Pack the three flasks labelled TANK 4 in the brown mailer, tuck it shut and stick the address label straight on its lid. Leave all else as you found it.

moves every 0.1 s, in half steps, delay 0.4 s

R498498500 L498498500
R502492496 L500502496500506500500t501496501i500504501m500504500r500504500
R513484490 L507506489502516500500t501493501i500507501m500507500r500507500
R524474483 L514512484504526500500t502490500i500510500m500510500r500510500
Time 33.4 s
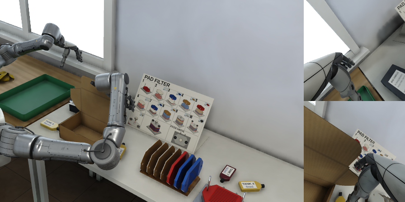C531 R479731610500600500568500573104t509490633i525612635m507613635r489613631e471720514 L403719708500600500432500427104t509510633i525388635m507387635r489387631e309713707

R535464476500502500500 L519514478504534500500t502490500i500510500m500511500r500511500
R541462477500508500500 L521516476502538500500t500498500i500499500m500501500r500505500
R545464481500516498500 L521518476502540498500t500490501i500505501m500504500r500505500
R544470487500522498500 L521518478504540498500t500498500i500502500r500501500
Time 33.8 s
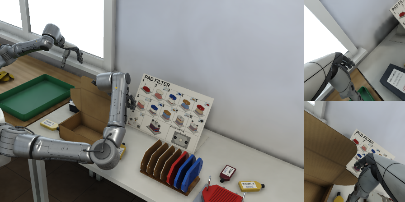C531 R482728608500600500568500573104t509490633i525612635m507613635r489613631e471718513 L405721707500600501425501434092t510503634i525395636m506394635r489394631e310714707

R539474493500524498500 L521518478504538500500i500502499m500504500r500502500
R533480496500524500500 L521518476502538500500t500502499i500500499m500502500
R529484497500524500500 L521518476502538500500t500497500m500502500
R528484499500524498500 L521518476504538500500t500487500i500506501m500504500
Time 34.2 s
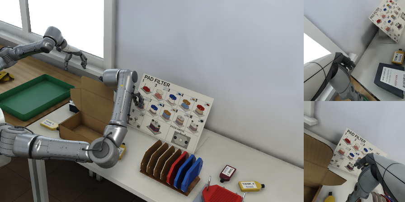C531 R492721604500600500575500566104t509490633i525612635m507613635r489613631e470714512 L410725702500600504409502459077t511494635i525401636m506400635r489401631e311718707

R528484499498524498500 L521516478504538498500t500498500i500501500m500501500
R528484499498524498500 L519516476502540498500t499504500m500499500
R528484499500524498500 L519518476502540500500
R528484499500522498500 L521518478504538500500
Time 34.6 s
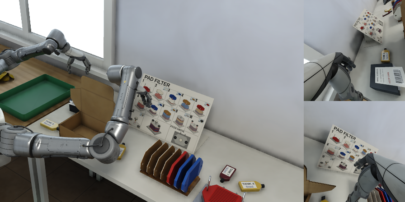C531 R500717603499600500587500550104t509490633i525612635m507613635r489613631e471711516 L416729696501600507401502490069t512489634i525404636m506404635r489402631e314722706

R526484499500522498500e498478516 L521516476504538498500
R522486499500520498500e498476516 L521516476502538498500
R516486498500516498500 L519518476502538498500
R512490499500512500500 L521518478502538498500
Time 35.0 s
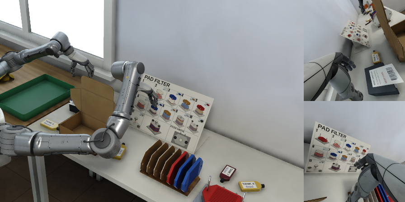C531 R506715603500600500593500536104t509490633i525612635m507613635r489613631e471709520 L420733692503600509401501515077t511495634i525402635m506402635r489402631e318724705

R510494499500510500500 L521518478502538498500
R506496499 L521516478502538498500
R500496500500502498500 L519516476502540498500
L519516476502538496500
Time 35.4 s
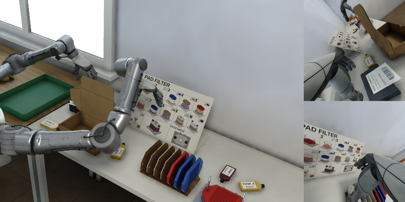C531 R511713603500600500597500524104t509490633i525612635m507613635r489613631e471705522 L425737687506599510410502543077t511496634i525402635m506402635r489402631e323727704

R496496500 L521516478502538496500
L521518478502538498500
L521516478502538498500
L519516478502538496500
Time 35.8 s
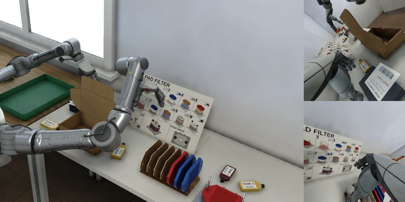C531 R512713603500600500598500521104t509490633i525612635m507613635r489613631e471705523 L431741682511599509428502569077t511496634i525402635m506402635r489402631e330729701

L519516478500540496500
L521516478500540496500
L521516478502538496500
L521518478502538496500
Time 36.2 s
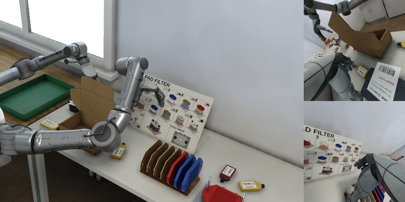C531 R512712603500600500598500521104t509490633i525612635m507613635r489613631e471704523 L436745678515599507448502585077t511496634i525402635m506402635r489402631e338730697

L521518478502538496500
L521516478500538496500
L519516478500538496500
L519516478502538496500
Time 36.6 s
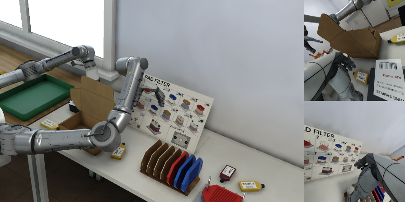C531 R512712603500600500598500521104t509490633i525612635m507613635r489613631e471704523 L441749673519598503475502597077t511496634i525402635m506402635r489402631e348730691

L521518478502538496500
L521516478502536496500
Re501502506 L519514480502534496500e553464442
L514510484502530496500e547462445
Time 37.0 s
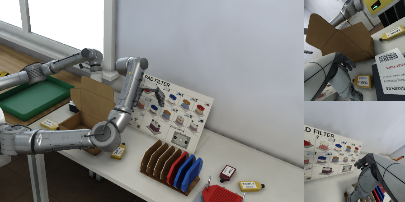C531 R512712603500600500598500521104t509490633i525612635m507613635r489613631e471704523 L446753668522598497504502600077t511496634i525402635m506402635r489402631e358728683

L510508487502522498500e536466452
Re503502508 L503504492502512498500e524476465
hold
hold
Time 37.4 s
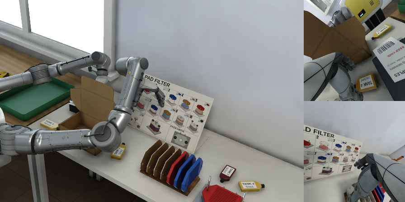C531 R512713603500600500598500521104t509490633i525612635m507613635r489613631e471704523 L451757664523597492531500595077t511496634i525402635m506402635r489402631e367722672

hold
L494498497
hold
hold
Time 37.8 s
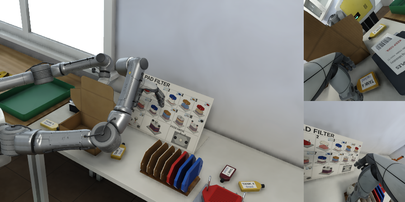C531 R512712603500600500598500521104t509490633i525612635m507613635r489613631e471705523 L452757663523597492534500594077t511496634i525402635m506402635r489402631e370719669

R494496499
hold
hold
hold
R505500491500506500500t500502501i500498501m500498500r500498500 L495526495e503506494
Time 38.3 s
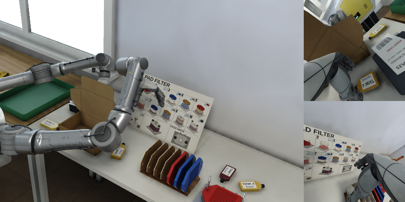C531 R512712603500600500598500521104t509490633i525612635m507613635r489613631e471705523 L452757663523597492534499594077t511496634i525402635m506402635r489402631e370719669

R512502481502512498500t501505501i500495501m500494500r500495500e500502496 L495554495e500520502
R517504480502516498500t501508500i500491500m500491500r500491500e499498488 L496568498
R515504478502516498500t501505500i500492499m500495500r500495500 L495564495i500502500m500502500r500502500
R517510474502518498500t501503500m500495500r500495500 L495558495t501497500i500505500m500505500r500505500
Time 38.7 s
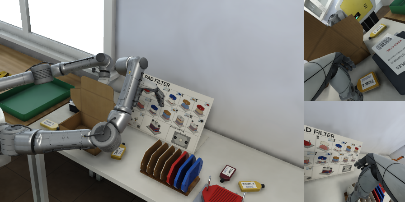C531 R512713601500600500598500519104t509491633i525611635m507612635r489612631e471705523 L452762663523597492534499594077t511496634i525402635m506402635r489402631e369720670

R524508471504522498500t501503500i500501499m500496500r500496500 L496540498t501494500i500508500m500509500r500508500
R526508469504524498500i500499500m500499500 L496520498t502490500i500510500m500510500r500510500
R526510469504522497500t500510501i500495501m500498500 Lt502490500i500511500m500511500r500511500
R526510469502522496500t500501500i500499500m500499500 Lt502491500i500512500m500511500r500511500
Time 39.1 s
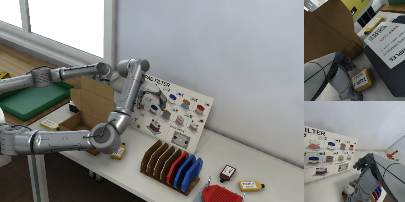C531 R517714597502600502600498506088t510498634i525601635m506604635r489604631e470705520 L452774662523597492534500594073t511495634i525405635m506405635r489405631e368728671

R526510467502524496500 Lt502491500i500512500m500511500r500511500
R526508467504524498500 Lt500498500i500500499m500500499r500501500
R526508467504524498500 Lt500489499i500500499m500500499r500501500
R526508469502524496500 Lt501480496i499502499m500502498r500503499
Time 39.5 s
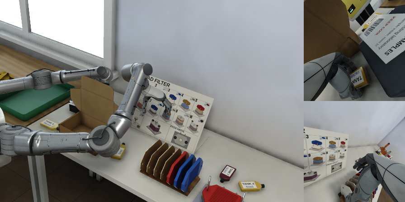C531 R523717590504600505599497488080t511504634i525599636m506601635r489602631e470705516 L452776662523597492534500594051t513485634i525418635m506418636r489417631e368729671

R526510469502524496500 Lt501479496i499508499m500505499r500503499
R526510467504524497500 Lt501479496i499512498m500510498r500504499
R526510467504524497500 L494494497t501480496i499513498m500511498
R526508467502524496500 L494470497t501480496
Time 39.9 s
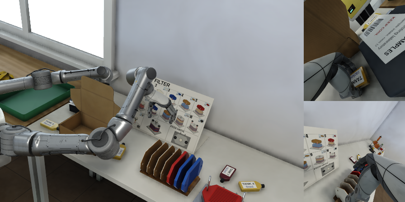C531 R529719584506600507596496473084t511501634i525601635m506601635r489602631e469706514 L452776662523597492534500594048t513483634i525419635m506417635r489417632e368729671

R526508469502522498500 L496442500t501479496
R524508469504522498500 L492414501500494500500t501479496
R524508469504524497500 L488402503500486500500t501479496e488450515
R524508469504524497500 L481416508500476500500t501479496
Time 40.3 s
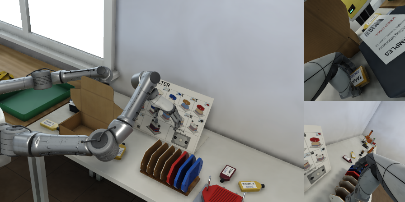C531 R536722576509599508589495454084t511501634i525601635m506601635r489602631e469706512 L452772662523597492534499594047t513482634i524420635m507417636r488419631e368729671

R526508469502524496500e501496508 L476436511498466500500t500479496
R526510469502524496500 L474454513498462500500t500479496
R526508471504522497500 L474458513498462500500t500479496
R526510467504522498500 L474460511498462500500t500479496
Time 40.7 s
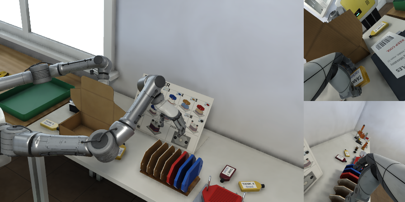C531 R542724570512599510581496441084t511501634i525601635m506601635r489602631e469706512 L450756663524597495524499597047t513482634i524420635m507417636r488419631e364720676

R526510467502524498500 L476462511498462500500t500479496e451490536
R526508469502524496500e502492516 L476464513500462498500t500479496
R526508469502524496500 L476462515500462498500t500479496
R524506467504524497500 L474462513498462500500t500479496
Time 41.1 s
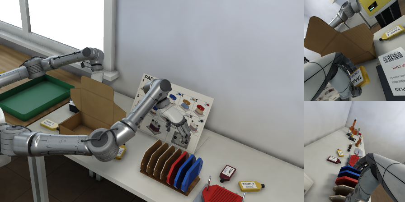C531 R549727562515598510568497427084t511501634i525601635m506601635r489602631e469706513 L445746667524597502492500600047t513482634i524420635m507418636r488419631e353720687

R524510469504522497500 L476462511498462500500t500479496
R523508473502520496500 L476462511500462500500t500479496
R519506476502518496500e503492523 L476462513500462500500t500479496
R515504480502516498500e501490522 L476462515500462498500t500479496
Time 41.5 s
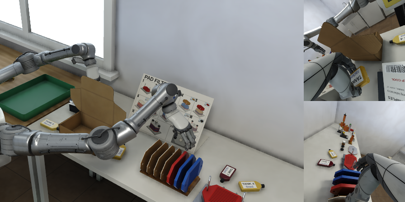C531 R555729557518598510556498417084t511501634i525601635m506601635r489602631e470705515 L441739670523597508468500595047t513482634i524420635m507418636r488419631e342716694

R513502479502514498500 L476462515500462498500t499479496
R512502483502512498500 L476462513498462500500t499479496
R512504485500512498500 L478462511498462500500t499479496i500512498
R505502491500508498500 L478462511500462500500t499479496e471466505
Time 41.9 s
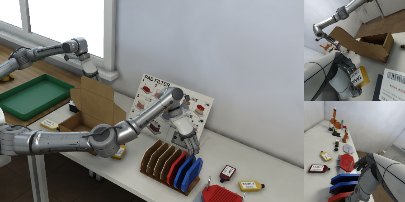C531 R560731551521597509543500410084t511501634i525601635m506601635r489602631e470704518 L436731673520597515440500580047t513482634i524420635m507418636r488419631e333712699

L476462513500462500500t499479496
L474462513500462500500t499479496
L476462513500462500500t499479496
L478462513502462500500t499479496
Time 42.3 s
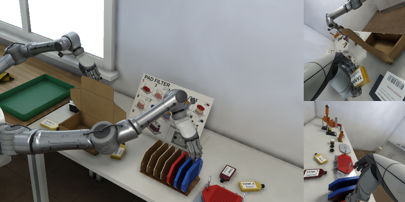C531 R563732548522597509536500407084t511501634i525601635m506601635r489602631e470704521 L432724676515597519422500562047t513482634i525420635m507418636r489419631e326705701

L478462513502462500500t499479496
L478462513500462498500t499479496
L478462513500462498500t499479496r501501500
L476462515500462500500t499479496
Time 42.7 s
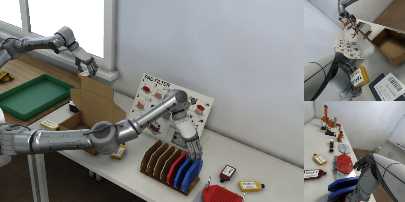C531 R563732548523597509536500407084t511501634i525601635m506601635r489602631e470704520 L427716679508597523406500534047t513482634i525420635m507418636r489419631e321698701

L476462513500462500500t499479496
L478462513500462500500t499479496
L478462513500462500500t499479496
L478462513502462500500t499479496
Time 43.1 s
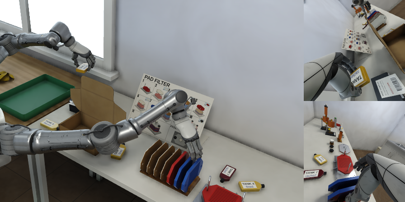C531 R563732548523597509536500407084t511501634i525601635m506601635r489602631e470704520 L423708683502597524400501506047t513482634i526421635m507418636r489419631e318692700

L476462513502462500500t499479496
L478464513500464500500t499479496e504466482
L480466514500468500500t499479496
L482470512500472500500t499479496
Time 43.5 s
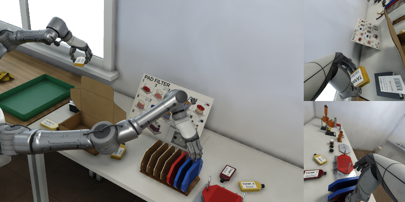C531 R563732548523597509536500407084t511501634i525601635m506601635r489602631e470704520 L418700685495597524402500478047t513482634i526421635m507418636r489419631e318685697

L485476508502476500500t499479496
L485480508502478500500t499479496
L487480506500482500500t499479496
L489486505500488500500t499479496
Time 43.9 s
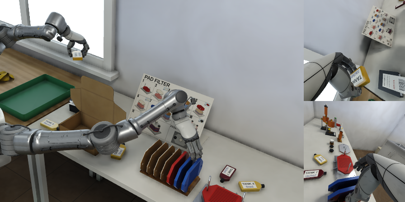C531 R563732548523597509536500407084t511501634i525601635m506601635r489602631e470704521 L415695688491597521409500458047t513482634i526421635m507418636r489419631e318679694

L494494501t499479496
Lt499479496i498512498
Lt499479496
Lt499479496m499511497
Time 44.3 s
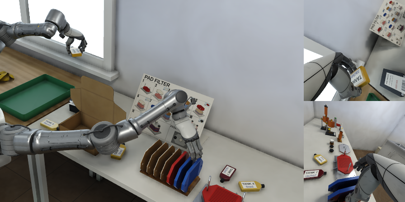C531 R563732548523597509536500407084t511501634i525601635m506601635r489602631e470704521 L413691689488597520416500446047t513482634i526421635m507418636r489419631e319676692

Lt499479496
L494496499t499479496r500501501
Lt499479496m500510497
Lt499479496
Lt499479496r500502500
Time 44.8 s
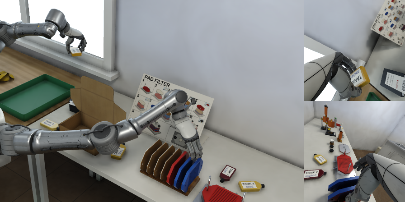C531 R563732548523597509536500407084t511501634i525601635m506601635r489602631e470704521 L413691689487597521416500446047t513482634i525420635m506418636r489419631e319676692

Lt499479496
Lt499479496
Lt499479496 B499498501
Lt499479496 B498494503
Lt499479496 B495487506
Lt499479496i499512497 B493479510
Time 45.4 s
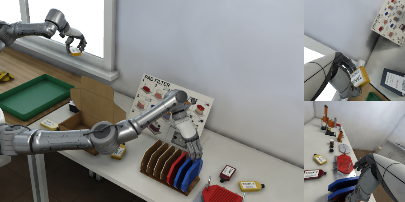C531 R563732548523597509536500407084t511501634i525601635m506601635r489602631e470704521 L412691689487597521416500446047t513482634i525420635m507418636r489420632e318676692

L499496494t499479496 B490471513
Lt499479496 B488465516
Lt499479496 B486459519
Lt499479496 B484453523
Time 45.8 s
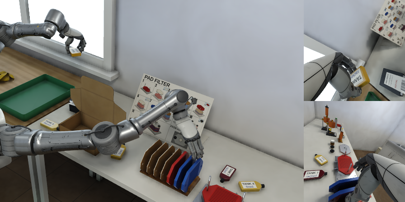C531 R566732548523597509538500408084t511501634i525601635m506601635r489602631e473704518 L412691686487597520417500444047t513482634i525421635m507418636r489420632e319676687

Lt498479496 B483447525
Lt498479496 B481443527
L498498498t498479496 B480439528
Lt498479496 B479436530
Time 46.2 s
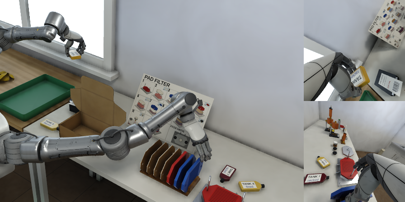C531 R574732546522597510543500410084t511501634i525601635m506601635r489602631e484704511 L414691675486597520420500440047t513482634i525421635m507418636r489420632e320676671

Lt498478496 B478433531
Lt498478496 B477432532
Lt498479496 B477431532
Lt498478496 B478431532
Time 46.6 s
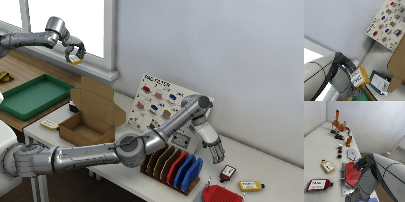C531 R589732543521597512551500414084t511501634i525601635m506601635r489602631e501704502 L418691657484597518426501433047t513482634i525421635m507418636r489420632e324676648

Lt498478496 B478431532
Lt498478496 B478433532
Lt498478496 B479435531
Lt498478496 B480438529
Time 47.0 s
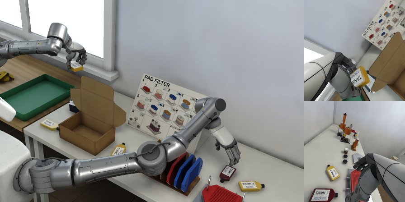C531 R605732542520597514559500420084t511501634i525601635m506601635r489602631e521704493 L423691639483597517433501426047t513483634i525421635m507418636r489420632e331676621

Lt498478496 B481442527
Lt498478496 B482447525
Lt498478496 B483452523
Lt498478496 B485457520
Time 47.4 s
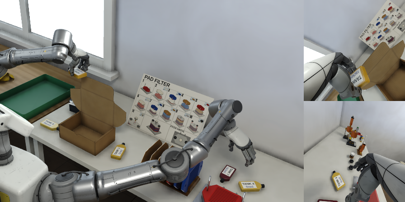C531 R620732543518597516566500425084t511501634i525601635m506601635r489602631e540704486 L430691623481597515439501420047t513483634i525421635m507418636r489420632e339676596

Lt498478496 B488463517
Lt498478496 B490470514
Lt498478496 B492477511
Lt498478496 B494484508
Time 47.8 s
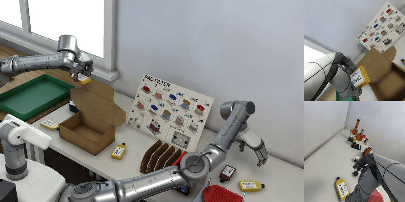C531 R630732545517597517571500430084t511501634i525601635m506601635r489602631e555704482 L435691612480597514445501417047t513483634i525421635m507418636r489420632e347676578

Lt498478496 B497492504
Lt498478496
Lt498478496
Lt498478496
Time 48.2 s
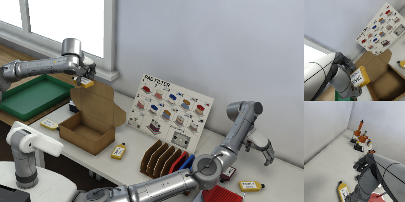C531 R635732546516597518573500432084t511501634i525601635m506601635r489602631e563704481 L438691608480597513447500415047t513483634i525421635m507418636r489420632e352676570

Lt498478496
Lt498479496
Lt498479496
Lt498478496
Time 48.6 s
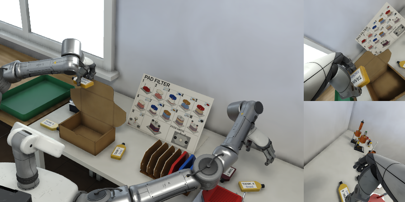C531 R634732546517597518573500432084t511501634i525601635m506601635r489602631e563704481 L438691608480597513447500415047t513483634i525421635m507418636r489420632e352676569

Lt498478496
Lt498478496
Lt498479496
R496502498500502500500 L498502498t498479496
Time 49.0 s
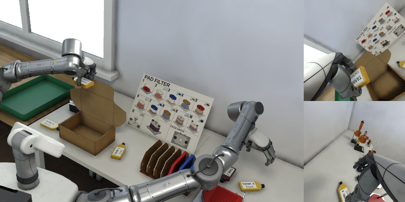C531 R635732546517597518573500432084t511501634i525601635m506601635r489602631e564704480 L438691607480597513447500415047t513483634i525421635m507418636r489420632e352676569

R497526496500508500500 L498526500t498478496
R499558494500516500500 L500554504t498478496i500511498
R499586492500524500500 L501580506t498478496
R499602490500528500500 L503594506t498479496
R499606490500530500500 L503602506t498479496
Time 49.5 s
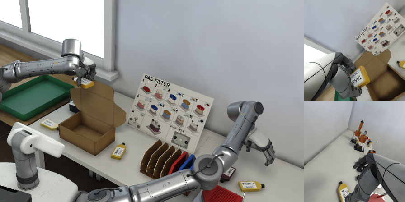C531 R634735545517597517571500430084t511501634i525601635m506601635r489602631e564705481 L438693607480597513447501415047t513483634i525421635m507418636r489420632e352677570

R497604490500528500500 L501604506t498479496m499510497e492552519
R497590492500520500500 L501604506t498479496e494552517
R497574492500512500500t500501500i500497500m500498500r500498500 L502602504500502500500t498479496e498556518
R497556496500506500500t501505500i500494500m500495500r500495500 L503602504t498479496e500558518
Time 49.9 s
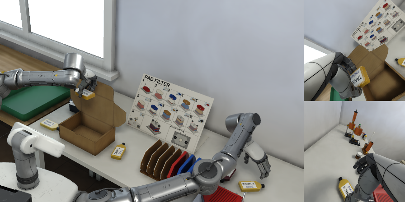C531 R635756544520597514556500417084t511501634i525601635m506601635r489602631e564714484 L439713609480597513447501415047t513483634i526421635m507418636r489420632e349687574

R496542498t501508500i500491500m500492500r500492500 L503604506t498479496e502560516
R496522498t502510500i500490500m500490500r500490500 L501604506t498479496e502560514
Rt502511500i500489500m500489500r500489500 L502604504498500500500t498479496
Rt502511500i500489500m500488500r500488500 L500600500t498479496
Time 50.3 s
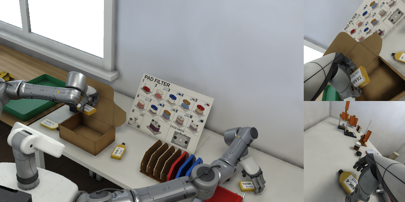C531 R635773542521597511547500412080t511503634i525598635m506599635r489600631e564722487 L440735611479597513447500415047t513483634i526421635m506418636r489420632e348698577

Rt502510500i500489500m500488500r500488500 L498598500t498479496
Rt500498500i500501500m500488500r500488500 L498582498t498479496
Rt500504500i499497500m500502500r500499500 L498564498t498484498i499508499m500508498
Rt501513498i499493499m500503499r500501500 L498548498t499495499i500503499m500503499r500501500
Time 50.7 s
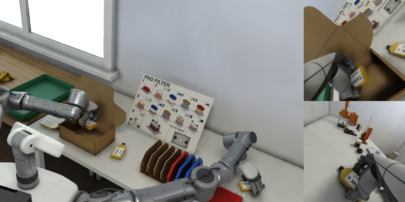C531 R635776542521597511547500412056t513514634i525587635m506585635r489585631e564724487 L441760612479597512447500415047t513483634i526421635m506418636r489420632e348711580

Rt502524497i499489499m500501499 L498534500t500501500i500499500m500499500r500499500e506516501
Rt501521497m500497499 L498518500e504504500
Rt501521497i499484498m500493499r500498500 Li500499500m500499500r500498500e504504500
Rt501520496i499482497m500492498r500497500 L496502498500500500500t500500499i500499500m500499500r500497500
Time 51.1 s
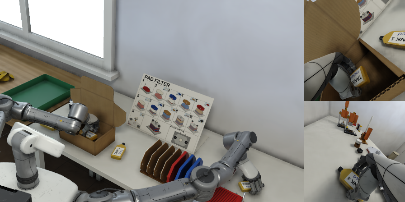C531 R635776542521597511547500412054t513514634i525586636m506582635r489580631e564724487 L441773612479597512447500415048t513483634i526421635m507418636r489420632e348721581

R498492500t501520496 Lt500502500i500497500m500497500r500495500
R496468500t501521496m500493499 Lt499506500i500492500m500493500r500489500
R494440499t501522496 L498494500i499491500r500487500
R488412503502494500500t501522496 L496468498t500502500i499491500r500492500
